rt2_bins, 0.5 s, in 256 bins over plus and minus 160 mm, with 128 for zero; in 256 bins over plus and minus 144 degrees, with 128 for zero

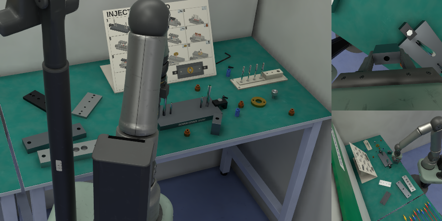R 434 2 104, 0 0 -100, 97 -24 0, 58. Base. Camera -941 -138 1173, 79 6 -61, 12 -99 7

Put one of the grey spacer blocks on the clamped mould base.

0 185 75 164 128 128 143 144 128 128 128
